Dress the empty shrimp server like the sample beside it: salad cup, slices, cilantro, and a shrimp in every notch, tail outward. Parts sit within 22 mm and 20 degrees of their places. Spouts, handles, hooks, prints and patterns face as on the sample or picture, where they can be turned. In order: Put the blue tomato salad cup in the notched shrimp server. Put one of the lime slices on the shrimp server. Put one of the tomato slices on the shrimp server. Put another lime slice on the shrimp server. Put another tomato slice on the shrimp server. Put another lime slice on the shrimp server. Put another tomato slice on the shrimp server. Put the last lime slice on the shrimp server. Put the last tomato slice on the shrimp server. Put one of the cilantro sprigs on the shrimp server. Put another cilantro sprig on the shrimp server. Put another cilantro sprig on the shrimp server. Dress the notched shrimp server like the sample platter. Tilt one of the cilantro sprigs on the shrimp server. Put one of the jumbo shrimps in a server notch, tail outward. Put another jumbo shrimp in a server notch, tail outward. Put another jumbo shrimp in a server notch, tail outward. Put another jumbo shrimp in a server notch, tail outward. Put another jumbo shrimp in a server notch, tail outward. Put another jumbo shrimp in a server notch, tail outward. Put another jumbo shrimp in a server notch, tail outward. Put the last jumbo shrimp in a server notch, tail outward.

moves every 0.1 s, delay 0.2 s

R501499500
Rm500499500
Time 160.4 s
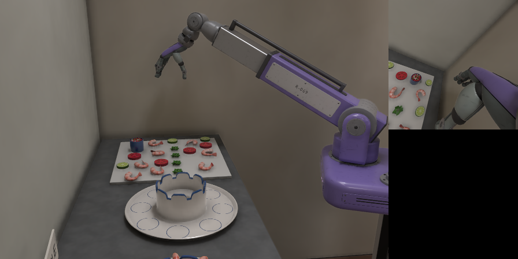C518 R474561606500600500404500528093t515490622i521603619m504605623r487605619l472601598e522522591

Ri498500500m500485501r500493502l500498501
Ri496500500m500461494r500464501l501481507
Ri495500500m501442477r501442485l504457503
Rm502448466r503438464l509439482
Rm502469470r504460461l509451468
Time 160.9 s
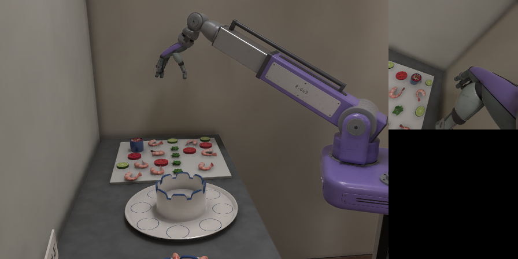C518 R474561606500600500404500528081t515490622i518603619m504567618r487572621l473582605e522522591

Ri499500500r503483471
Rm501497493r501496487l503492484
Rl502498494
R498504498t500504500i500497501r500500497l502499497
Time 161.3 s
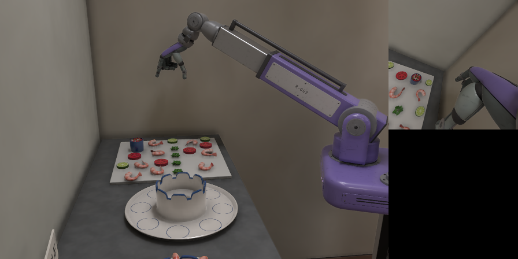C518 R474561606500600500404500528065t515490622i516603619m506537588r491532581l481533574e522522591

R493511494500499500500t500508500i500494502l501500498
R485522488500495500500t500510500i499491503
R478532483500491500500t500502500i500499500
R472540478500486501500t500506500i500494501m500499498r500499498l501500499
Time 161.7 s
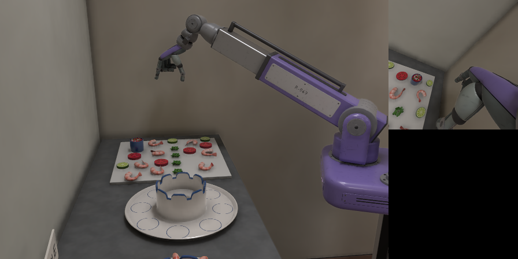C518 R470567603501600500403501524053t515499622i515596621m506537587r491532578l481532571e520525590

R469544476500482500500t500501500i500498500m499500500r500499500l501500500
R467546475500478500500t500504500i500497501
R466547475500476501500t500503500i500501500m500500501
R468546476499477501500
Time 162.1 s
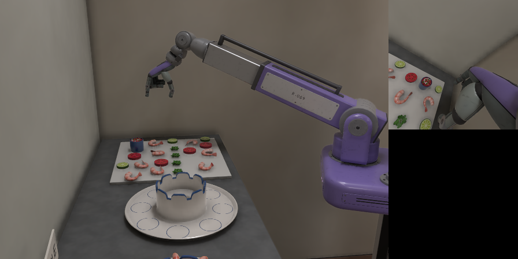C518 R459582595501600500400501503050t515501622i515594621m506536586r491531578l481532571e509539588

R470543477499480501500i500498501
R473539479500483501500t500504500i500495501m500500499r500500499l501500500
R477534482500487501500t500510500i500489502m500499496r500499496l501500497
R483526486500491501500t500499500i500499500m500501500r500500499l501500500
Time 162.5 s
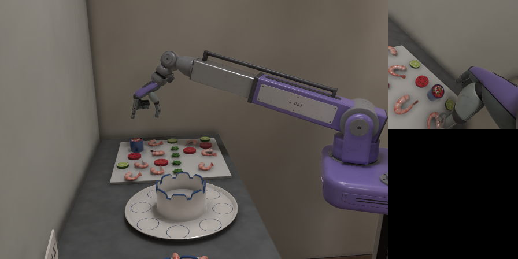C518 R447599586500600500403501475046t515504622i515593622m506536587r491531578l482532571e496554587

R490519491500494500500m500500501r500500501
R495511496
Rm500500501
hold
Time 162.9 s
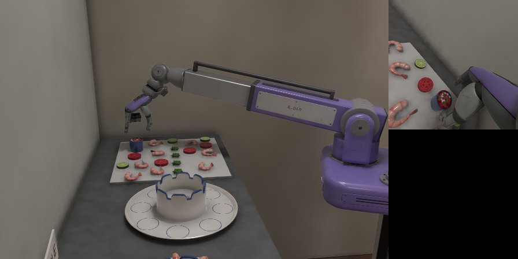C518 R442608581500600501406501466045t515504622i515591622m506536587r492531578l482532570e490562585

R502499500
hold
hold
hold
